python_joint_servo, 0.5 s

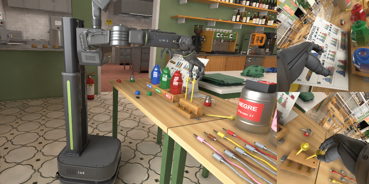R joints 99 48 -102 68 97 -51 0, 669 -312 942, 0 0 -100, 95 32 0, 17, tips 13 25 105, 20 53 106, 5 56 105, -8 34 55, -18 33 50. L joints 117 60 -110 109 84 -56 32, 544 221 992, 0 0 -100, -93 36 0, 63, tips 13 -2 105, 20 -77 105, 5 -77 105, -8 -34 55, -18 -33 50. Torso joints 638. Base. Camera 452 -1272 1123, -7 96 -28, 99 9 5
right.servo_j([1.735, 0.846, -1.783, 1.189, 1.701, -0.882, 0.004])
right.gripper.move(0.017)
right.move_thumb(0.013, 0.025, 0.105)
right.move_index(0.020, 0.053, 0.106)
right.move_middle(0.005, 0.056, 0.105)
right.move_ring(-0.008, 0.034, 0.055)
right.move_little(-0.018, 0.033, 0.050)
left.servo_j([2.036, 1.040, -1.922, 1.906, 1.473, -0.977, 0.557])
left.gripper.move(0.063)
left.move_thumb(0.013, -0.002, 0.105)
left.move_index(0.020, -0.077, 0.105)
left.move_middle(0.005, -0.077, 0.105)
left.move_ring(-0.008, -0.034, 0.055)
left.move_little(-0.018, -0.033, 0.050)
torso.move(0.638)
base.move(0.000, 0.000, 0.000)

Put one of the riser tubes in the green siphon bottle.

right.servo_j([1.730, 0.845, -1.783, 1.187, 1.701, -0.877, 0.002])
right.gripper.move(0.003)
right.move_thumb(0.013, 0.031, 0.105)
right.move_index(0.020, 0.045, 0.105)
right.move_middle(0.005, 0.047, 0.105)
left.move_little(-0.017, -0.033, 0.050)
